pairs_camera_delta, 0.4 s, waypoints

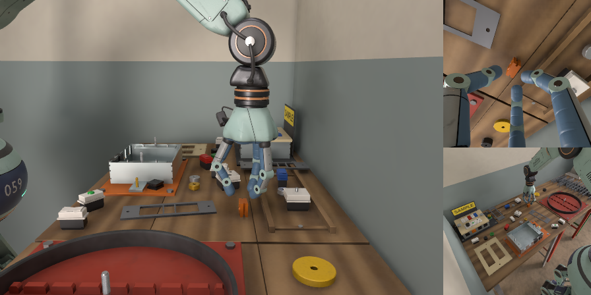R 49 73 608, -1 97 24, 100 -1 7, 26, tips 0 -33 147, 13 8 147, -14 7 147. Base. Camera 271, 0 -97 -24

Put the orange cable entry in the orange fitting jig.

position x=-1 y=+25 z=+10 rotation rx=-0.1 ry=+0.5 rz=-0.1 grip=+1 thumb thumb_x=+0 thumb_y=+0 thumb_z=+0 index index_x=+0 index_y=+0 index_z=+0 middle middle_x=+0 middle_y=+0 middle_z=+0 | base forward=+0 left=+0 turn_left=+0.0
